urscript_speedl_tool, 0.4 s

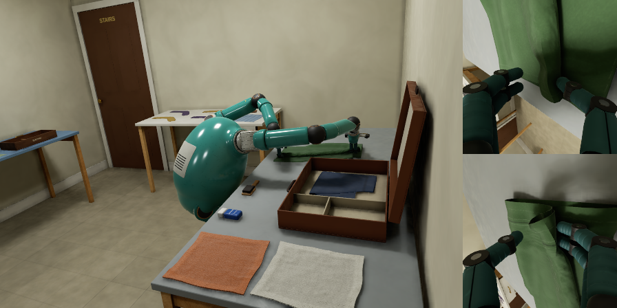R 655 657 1902, 24 76 60, -30 65 -70, 47, tips 0 -33 146, 12 32 147, -12 32 147. L 243 659 1951, 26 76 60, -31 65 -69, 47, tips 0 32 145, 12 -31 146, -12 -31 146. Base. Camera 1506, -3 31 95, 99 10 0

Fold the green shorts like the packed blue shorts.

speedl(in_tool([-0.043, -0.007, -0.026, -0.45, 0.00, 0.00]), a=5) # right
rq_move(43) # right
set_thumb([0.000, -0.064, 0.001]) # right
set_index([0.000, 0.063, 0.001]) # right
set_middle([0.000, 0.064, 0.001]) # right
speedl(in_tool([0.034, -0.026, -0.009, -0.44, 0.00, 0.00]), a=5) # left
rq_move(42) # left
set_thumb([0.000, 0.064, 0.001]) # left
set_index([0.000, -0.063, 0.001]) # left
set_middle([0.000, -0.063, 0.001]) # left
set_base([0.000, 0.000, 0.000])
